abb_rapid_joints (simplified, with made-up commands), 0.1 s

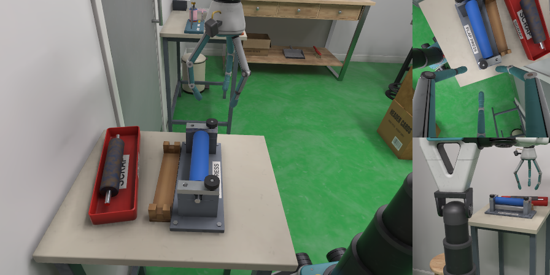R joints 74 64 -75 132 84 -95 126, 449 -249 176, 1 0 -100, 51 -86 0, 80, tips 0 -46 199, 41 24 200, -40 23 199. Torso joints 451. Camera 569 296 468, -13 -79 -60, -99 14 3
MoveAbsJ [73.7,63.7,-75.2,131.9,84.0,-94.6,126.2], v10, fine, tool0;
g_MoveTo 80.0;
Set_thumb [0.0,-46.2,199.2];
Set_index [40.7,23.5,199.7];
Set_middle [-39.7,23.1,199.5];
Set_torso [451.2];

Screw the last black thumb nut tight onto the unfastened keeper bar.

MoveAbsJ [78.0,68.9,-71.0,136.2,92.2,-98.6,108.4], v300, fine, tool0;
Set_thumb [0.0,-46.6,199.4];
Set_index [40.3,23.4,199.9];
Set_middle [-39.7,22.9,199.5];
